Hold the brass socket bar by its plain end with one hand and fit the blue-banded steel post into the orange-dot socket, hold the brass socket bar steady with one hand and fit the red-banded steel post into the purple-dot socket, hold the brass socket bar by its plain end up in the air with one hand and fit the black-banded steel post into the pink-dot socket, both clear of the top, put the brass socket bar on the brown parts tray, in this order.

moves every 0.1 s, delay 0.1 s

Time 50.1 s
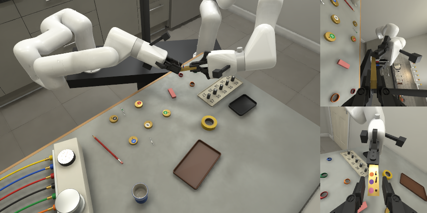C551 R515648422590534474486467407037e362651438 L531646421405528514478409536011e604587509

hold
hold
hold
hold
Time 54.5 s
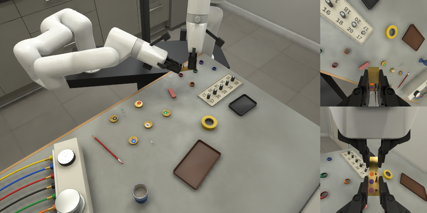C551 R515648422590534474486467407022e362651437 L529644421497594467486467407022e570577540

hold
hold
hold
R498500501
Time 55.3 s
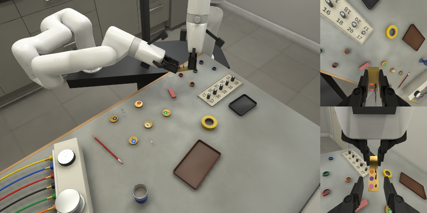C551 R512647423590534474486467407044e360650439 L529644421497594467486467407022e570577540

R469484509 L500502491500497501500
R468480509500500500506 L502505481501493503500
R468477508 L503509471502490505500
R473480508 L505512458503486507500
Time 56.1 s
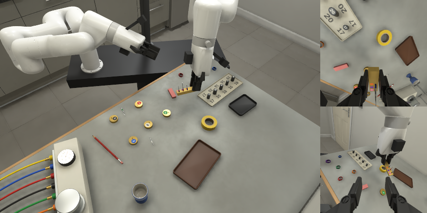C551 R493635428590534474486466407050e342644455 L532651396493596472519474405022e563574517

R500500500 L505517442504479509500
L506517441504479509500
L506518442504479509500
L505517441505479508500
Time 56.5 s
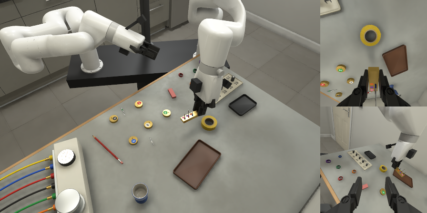C551 R493635428590534474486466407050e342644455 L534658373489596476548484414022e558579493

L506518442505480508500
L505518447504481507500
L503519456504484506500
L502520467502488505500
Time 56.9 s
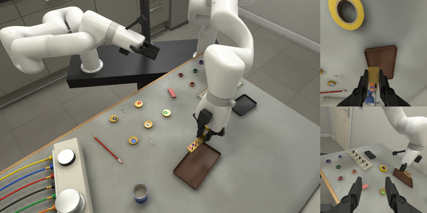C551 R493635428590534474486467407050e342644455 L536666351485597480571496430022e556594471

L502522479501493503500
L502521489500496501500
L499516495
L499511499
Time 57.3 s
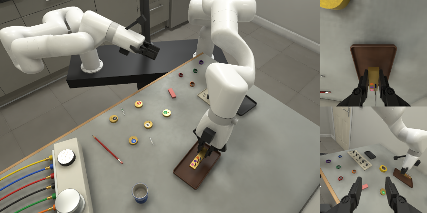C551 R493635428590534474486467407050e342644455 L536675343484597481578500437022e555605461

L500506500
hold
hold
hold
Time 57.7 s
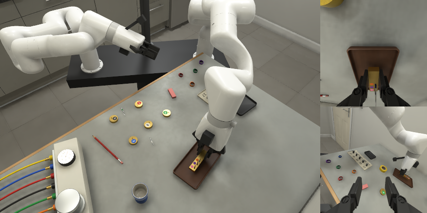C551 R493635428590534474486467407050e342644455 L536678343484597481578500437022e555606460

hold
hold
hold
L500498500
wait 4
L500502500
L500505500
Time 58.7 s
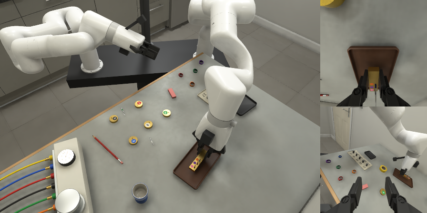C551 R493635428590534474486467407050e342644455 L536677343484597481578500437022e555606461

L500510500
L500511500
L499509500
L499506500
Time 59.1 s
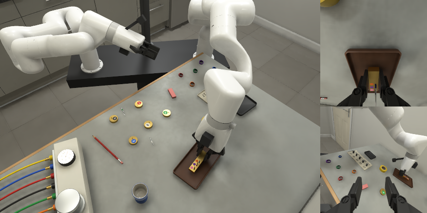C551 R493635428590534474486467407050e342644455 L536680343484597481578500437022e555607460

L499505500
hold
L501502500
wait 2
L501502500500500500513
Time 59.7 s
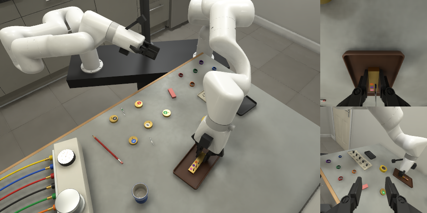C551 R493635428590534474486467407050e342644455 L536682343484597481578500437022e555607460

hold
hold
hold
L499497500
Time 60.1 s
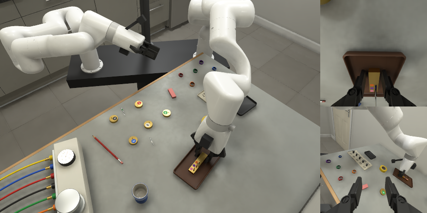C551 R493635428590534474486467407050e342644455 L536683343484597481578500437035e555607460

L499493500
L500485500
L500477500
L501470501
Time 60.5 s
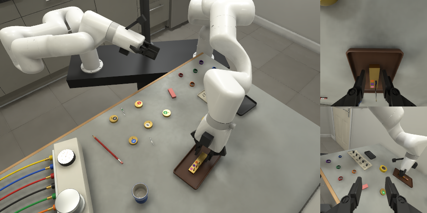C551 R493635428590534474486467407050e342644455 L536679343484597480578500437035e555606460

L500465503
L501463509500500500524
L502463518
L503463525500500500540
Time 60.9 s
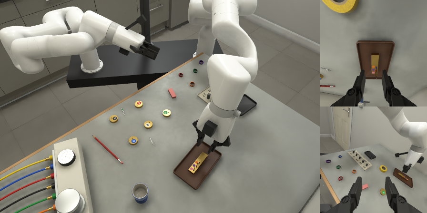C551 R493635428590534474486467407050e342644455 L536665345484597480578500437042e555602463

L505464529500500500536
L504471527501500500522
L504479520
L502489511
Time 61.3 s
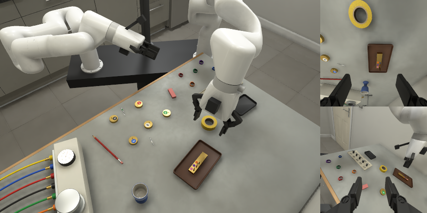C551 R493635428590534474486467407050e342644455 L538652356484597480578500437089e556591474

L501496505
hold
hold
hold
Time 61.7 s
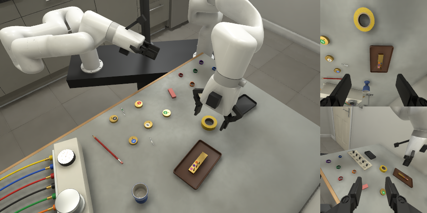C551 R493635428590534474486467407050e342644455 L538650358484597481578500437089e557589476

hold
hold
L500501499
hold
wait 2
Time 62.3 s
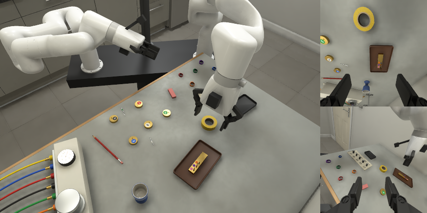C551 R493635428590534474486467407050e342644455 L538650358484597481578500437089e557589476

hold
hold
hold
hold
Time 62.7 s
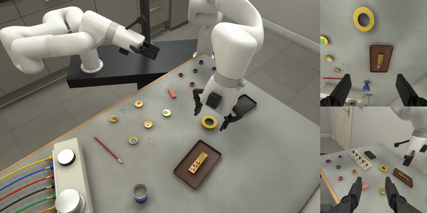C551 R493635428590534474486467407050e342644455 L538650358484597481578500437089e557589476

hold
hold
hold
hold
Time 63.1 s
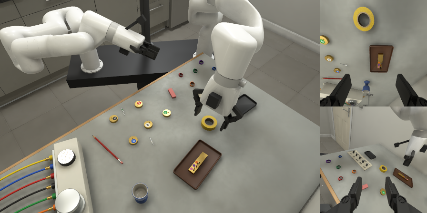C551 R493635428590534474486467407050e342644455 L538650358484597481578500437089e557589476

done
